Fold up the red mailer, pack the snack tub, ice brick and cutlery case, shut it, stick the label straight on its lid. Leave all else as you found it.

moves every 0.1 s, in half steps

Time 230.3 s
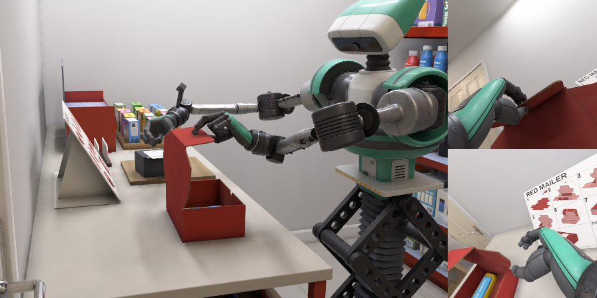C513 R454583639523539411403500475044t515517625i523576626m507577626r490541566l478540559e545566718 L484568582406525476524597506000t515459623i523447625m506447625r490458556l478459551e561551520

L486558498492500531500t504469484i497514494e490554529
L482554497492500529500e496560526
L484544498494500515500t504470484i497516493m499519490e499544517
L490532498497500501500
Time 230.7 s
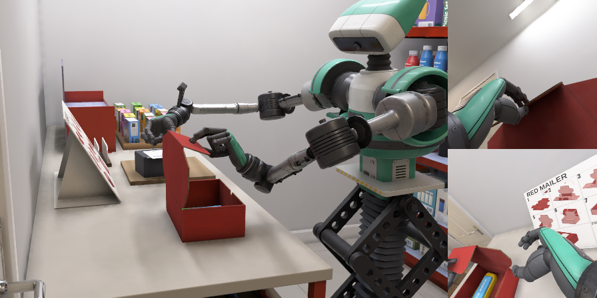C513 R455582639523539411403500475044t515517625i523576626m507577626r490541566l478539559e545566718 L482573582403501475500600501000t516459623i525445625m506443626r490457556l478459551e559560525

L493524501
hold
hold
Lt500484494i496508497m498511496
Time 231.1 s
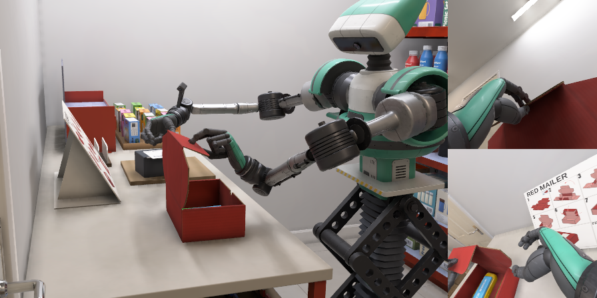C513 R455582639523539411403500475044t515517625i523576626m507577626r490541566l478540559e545566718 L482574581403499474498600501000t518459623i528446625m508443626r490457556l478459551e559561525

Lt500499500i499500500m500501500
Lt500501500i500499500m500499500
Lt500502500i500501499m500500499
Lt500502500i500501499m500500499
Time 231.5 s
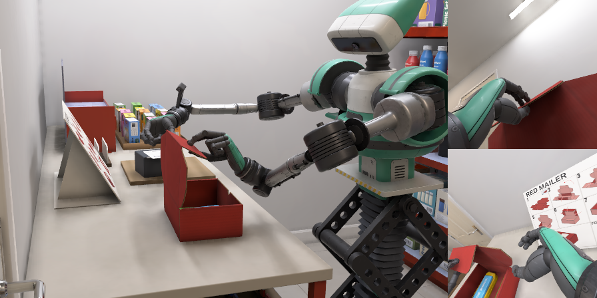C513 R454583639523539411403500475044t515517625i523576626m507577626r490541566l478539559e545566718 L482576582403501475501600501006t518461624i528441626m508439627r490457556l478459551e559561525

Lt500502500i500500499m500500499
Lt499509500i500494499m499494498r500501502l500500502
Lt498515500i496488498m499488497r500502506l500501503
Lt498518500i496483498m499483497r500501505l501502506
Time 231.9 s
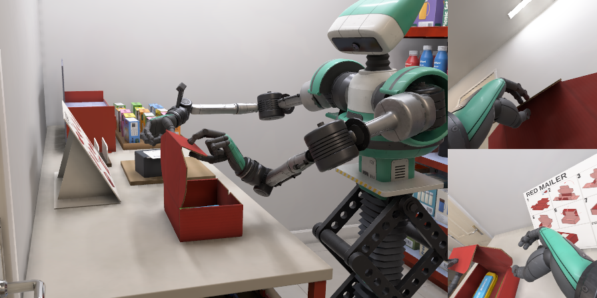C513 R454583639523539411403500475044t515517625i523576626m507577626r490541566l478540559e545566718 L482576582403503475503600501023t517470624i528432625m508432625r490459559l478459553e559561525

Li494484498m498485498
Li495490499m497490499r500500502l500500503
Li495496499r500500502l500500502
L506490500502500496500i497501500m498501500r500500502
